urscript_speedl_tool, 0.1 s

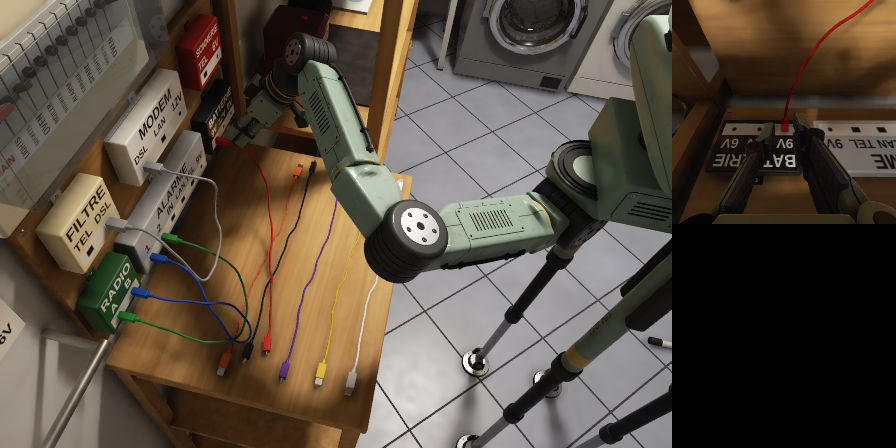R -154 692 761, -56 82 14, -23 1 -97, 23. Base. Camera 873, 5 79 61, 100 -6 0

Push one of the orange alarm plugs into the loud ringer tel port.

speedl(in_tool([0.104, -0.050, -0.066, 0.59, 0.04, 0.90]), a=5)
rq_move(206)
set_base([0.000, 0.000, 0.00])
